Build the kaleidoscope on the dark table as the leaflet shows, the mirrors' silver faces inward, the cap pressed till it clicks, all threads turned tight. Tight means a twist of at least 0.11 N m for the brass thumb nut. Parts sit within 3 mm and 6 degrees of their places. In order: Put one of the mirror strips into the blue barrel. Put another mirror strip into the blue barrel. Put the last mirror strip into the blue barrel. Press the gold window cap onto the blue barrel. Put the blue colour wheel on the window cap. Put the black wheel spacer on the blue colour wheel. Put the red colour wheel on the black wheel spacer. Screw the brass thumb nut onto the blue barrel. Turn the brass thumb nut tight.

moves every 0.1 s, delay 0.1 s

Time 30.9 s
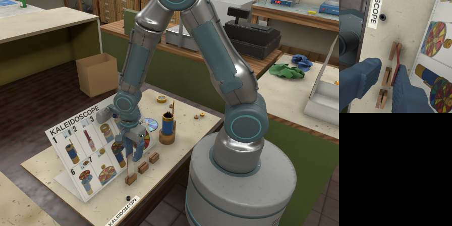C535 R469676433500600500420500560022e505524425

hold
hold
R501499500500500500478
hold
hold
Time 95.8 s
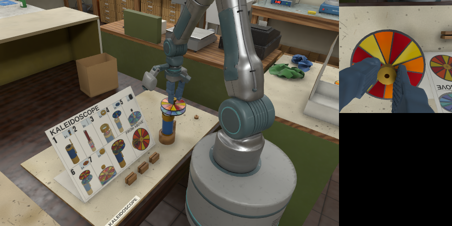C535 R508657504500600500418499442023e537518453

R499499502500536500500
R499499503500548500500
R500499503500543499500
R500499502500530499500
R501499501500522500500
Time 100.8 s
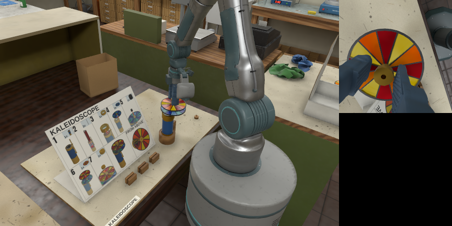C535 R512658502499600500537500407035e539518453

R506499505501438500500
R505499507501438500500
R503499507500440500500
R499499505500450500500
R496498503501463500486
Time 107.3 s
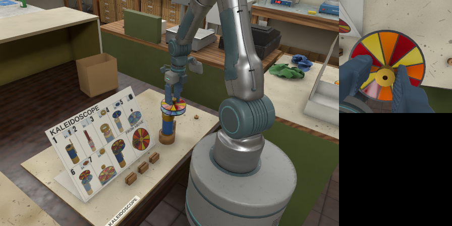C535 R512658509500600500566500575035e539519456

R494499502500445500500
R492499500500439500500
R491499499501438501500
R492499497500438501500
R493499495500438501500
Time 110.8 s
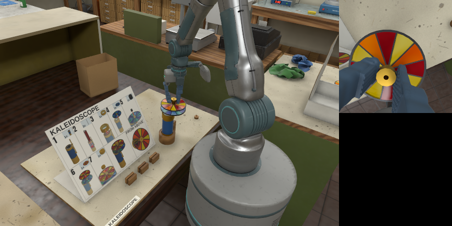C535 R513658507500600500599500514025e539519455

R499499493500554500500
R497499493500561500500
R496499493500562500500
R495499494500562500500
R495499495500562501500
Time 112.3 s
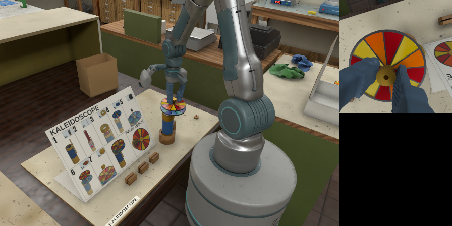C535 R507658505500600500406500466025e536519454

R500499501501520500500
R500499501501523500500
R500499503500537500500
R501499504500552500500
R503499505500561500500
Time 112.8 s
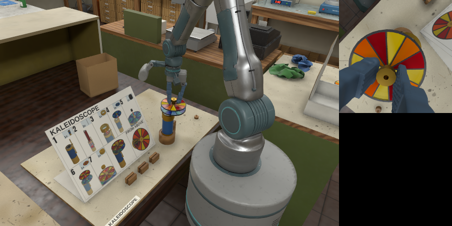C535 R507658507500600500401500517025e536520455

R504499504501559500500
R503499502500546500500
R502499501500530499500
R502499500500522499500
R502499500500521500500
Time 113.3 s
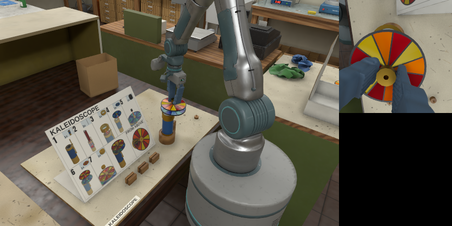C535 R509659509500600500445500583025e537520456

R502499500500521500500
R502499500500523500500
R504499499500536500500
R506499499500552500500
R507499498500561499500
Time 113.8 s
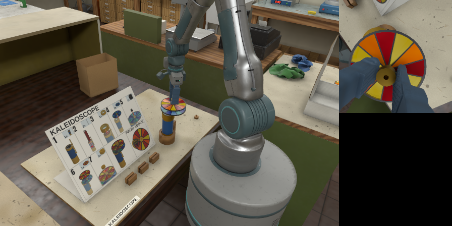C535 R510659509499600500494500600025e537520457

R506499497500560499500
R505499496500550499500
R503499496500536499510
R501499497500520500500
hold
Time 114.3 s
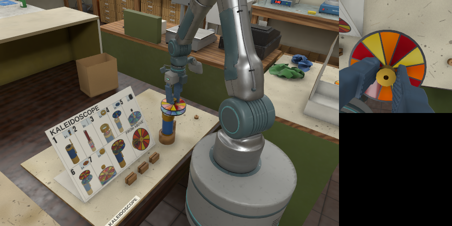C535 R512659508500600500572500570026e538519456

hold
hold
hold
hold
hold
R500499501500488500500
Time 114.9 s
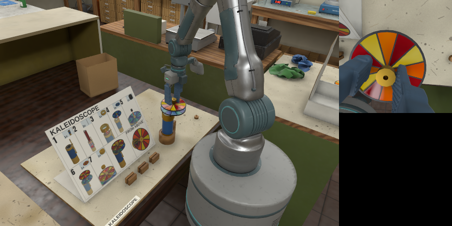C535 R512659508499600500574500568035e539519456

R500499503500473500500
R497499504500457500500
R494499503500445500500
R492499501500439500500
R492499499501438501500
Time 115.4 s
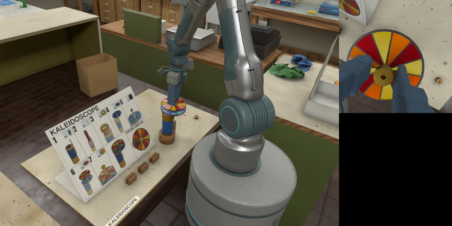C535 R511659510500600500527500596035e538520457

R492499496501438501500
R493499495500438501500
R493499493500438500500
R494499492500438500500
R497498491500437501500
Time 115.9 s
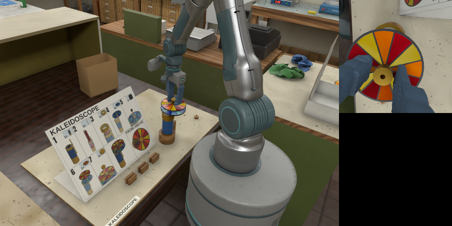C535 R507659509500600500425500567035e536520457

R499498491500438501500
R501499491500438501500
R502499490500438500500
R504499491500438500500
R505498492500438500500
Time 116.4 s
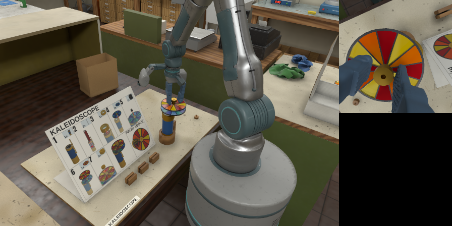C535 R507659505500600500407500462035e536519454

R507499493500438500500
R508499495500437500500
R509499497500437500500
R509499499500438500500
R509499501500438499500
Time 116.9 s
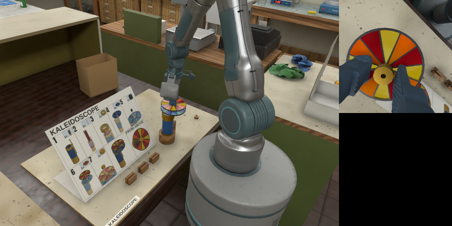C535 R510659502499600500493500400035e538518453

R508499502500438499500
R507499504500438500500
R506499505500438500500
R505499507501437500500
R502499507501439500500
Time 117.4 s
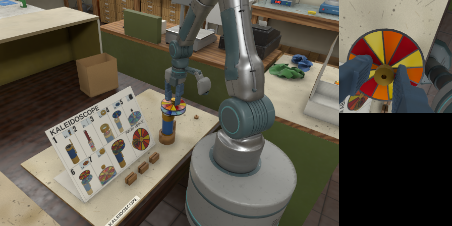C535 R514659504499600500586500449035e539518454

R499498505501450500500
R497498503500464500487
R497499501500480500500
hold
hold
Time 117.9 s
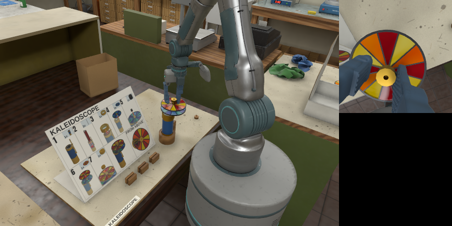C535 R513659507500600499597500525032e539519455

hold
hold
R501499497501513500497
R501499495500527500500
R500499493500543500500
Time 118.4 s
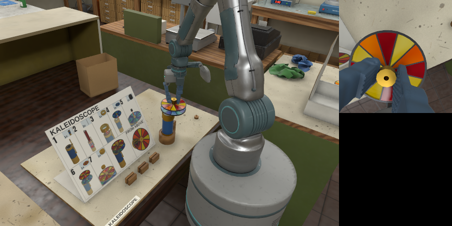C535 R513659507500600500599500514024e539519455

R499499493500555500500
R497499492500561500500
R496499493499562500500
R495499494499562500500
R495499495499563500500
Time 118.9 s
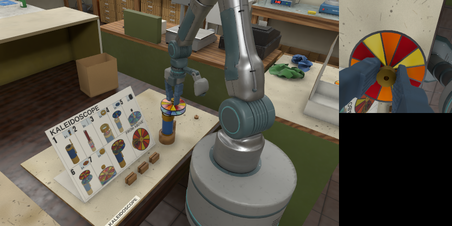C535 R512659504500600500566500425024e539518454

R494499496500563500500
R493499498500562500500
R493499500499562500500
R494499501499562500500
R495499502500563500500
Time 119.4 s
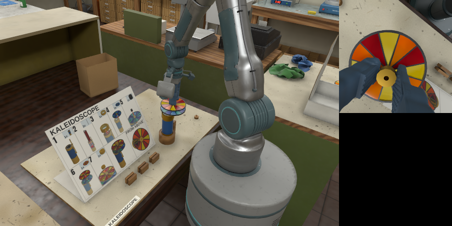C535 R509659503500600500461500408024e537519453

R496499503500563501500
R497499504500562501500
R498499505500562500500
R499499505500562500500
R500499506500562500500
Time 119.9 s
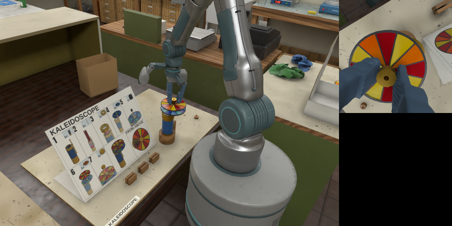C535 R507659506500600500400500495024e536520455

R502499505501562500500
R504499505501562500500
R505499503501562500500
R506499503500563500500
R506499501500562500500
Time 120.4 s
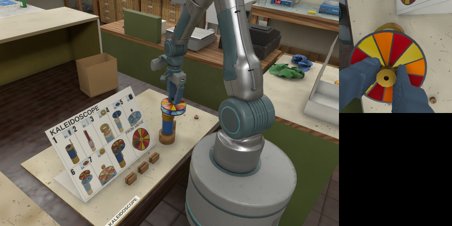C535 R509659509500600500451500587024e536520457

R507499500500562499500
R507499498500562499500
R506499496500560499500
R505499496500550499500
R504499496500537499512
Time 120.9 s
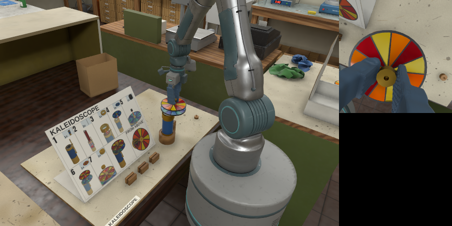C535 R512659509499600500554500584024e538520457

R502499497500520500500
R501499498500507500500
hold
hold
hold
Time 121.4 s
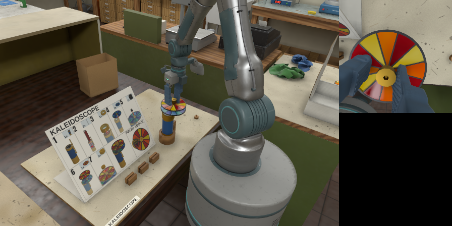C535 R513659508500600500574500567036e538520456

R500498501500487500500
R500498504500473500500
R497499504500457500500
R494499502500445500500
R492499500501439500500
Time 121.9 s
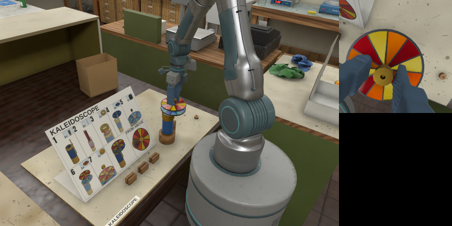C535 R512659510500600500537500593036e538520457

R492499499501438501500
R492499497500438501500
R492499496500438501500
R493499493500437500500
R495499492500437500500
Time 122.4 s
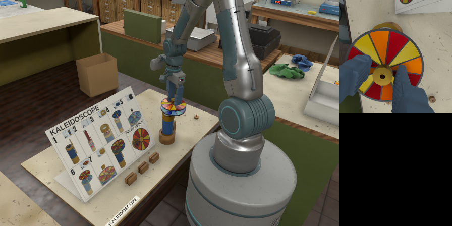C535 R507659509500600500433500574036e536521457

R497498491500438501500
R498498491500438501500
R500499490500438500500
R502499490500438500500
R504499491499438500500
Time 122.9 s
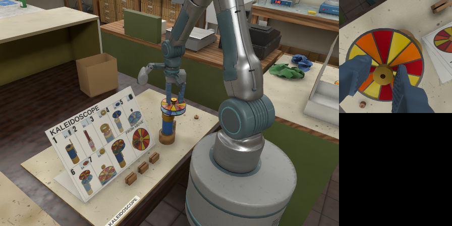C535 R506659505500600501404500473036e535520455

R506498492500438500500
R507499493500438500500
R508499495500440500500
R507499499499450500500
R505499502500463500484
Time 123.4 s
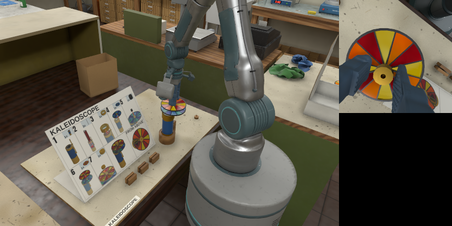C535 R509659502500600501479500402036e537518453

R503499502500480500500
hold
hold
hold
hold
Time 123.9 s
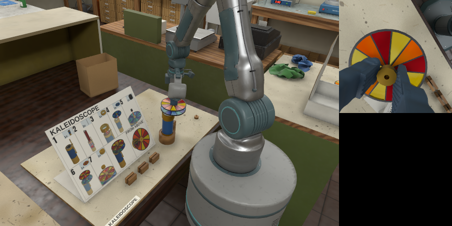C535 R510659503499600500504500400023e538518453

R501499499500500500495
hold
hold
R499499499500511500500
R498499499500525499500
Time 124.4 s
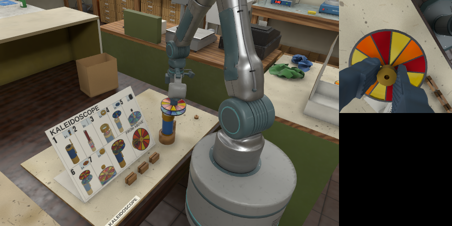C535 R510659503499600500504500400023e538518454

R496499499500540499500
R495499500500551500500
R495499502500557500500
R496499503500558500500
R497499503500558500500
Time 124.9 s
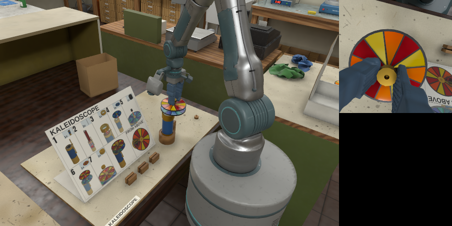C535 R508659504500600500429500429023e536519454

R498499504501556500500
R498499503501546500500
R499499502500535500500
R500499501500524500500
R500499500501517500500
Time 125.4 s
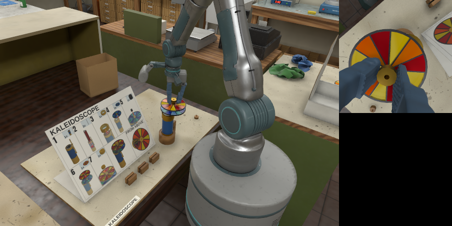C535 R507659506500600500400500503023e536520455

R500499500501514500500
R500499500500513500500
R500499500500513500500
R501499500500513500500
R501499500500514500500
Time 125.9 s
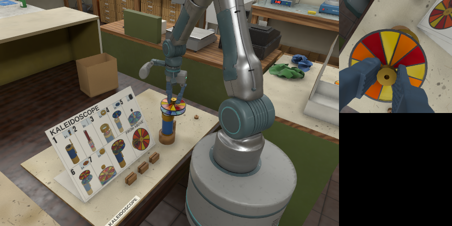C535 R507659507500600500404500528023e536520456

R501499500500514500500
R501499500501514500500
R500499500501513500500
R500499500500510500500
R500499500500507500500
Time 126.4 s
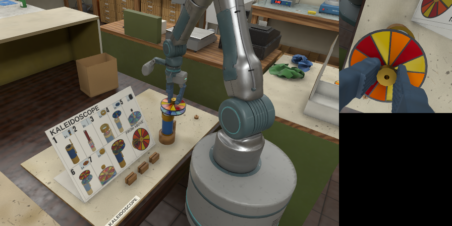C535 R508659508500600500413500550023e536520456

R501499499500505501500
R500499499501505501500
R500499499501505500500
R500499499500505500500
R500499499500504500500
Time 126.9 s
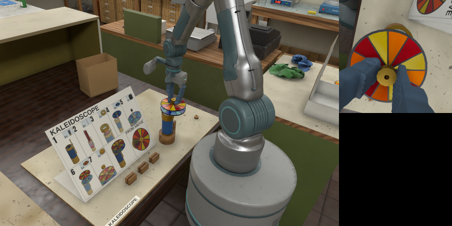C535 R508659508500600500418500557023e536520456

R500499499500505500500
R500499499500505500500
R500499499500505500500
R500499499500505500500
R501499500500505500500
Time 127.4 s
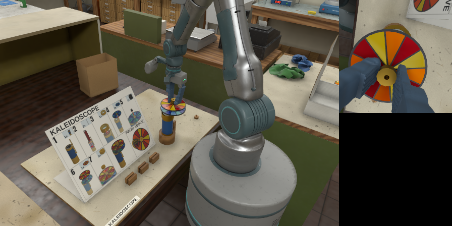C535 R508659508500600500422500563023e536520456

R501499500500505500500
R500499499500505500500
R500499499501505500500
R500499499501505500500
R500499499500506500500
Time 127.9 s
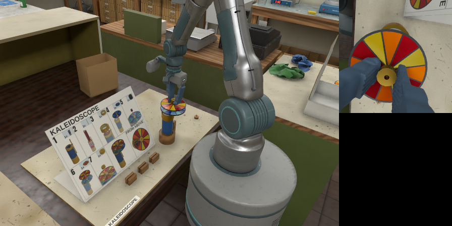C535 R508659508500600500428500569023e536520456

R501499499500506500500
R500499499500499500500
hold
hold
hold
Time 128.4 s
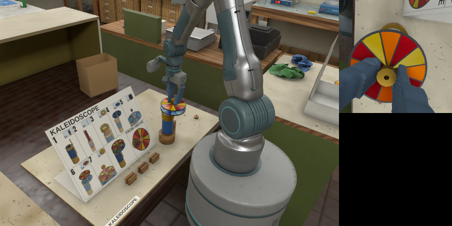C535 R508659508500600500429500570023e536520457

hold
R500499499500500500517
hold
hold
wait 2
R500497499
